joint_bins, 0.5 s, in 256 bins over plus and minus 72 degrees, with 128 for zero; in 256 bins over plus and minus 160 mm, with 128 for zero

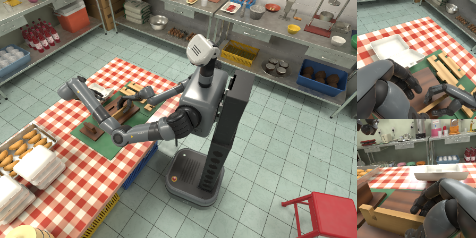R joints 19 31 -52 105 -5 -42 103, 571 25 843, 22 68 -70, 97 -24 7, 25, tips 17 27 123, 25 69 124, 6 68 124, -14 68 120. L joints 56 29 -16 71 79 -101 24, 624 105 1016, -63 -39 -68, -76 51 41, 34, tips 17 -22 123, 26 -72 124, 6 -72 124, -13 -40 67. Torso joints 637. Base. Camera -91 713 1920, 21 -57 -80, -93 -38 2

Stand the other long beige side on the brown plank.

141 149 128 142 160 123 111 132 128 120 128 129 136 128 128 136 128 127 137 129 128 128 128 128 128 128 128 91 128 128 128 128 128 128 128 128 128 128 128 128 128 128 128 128
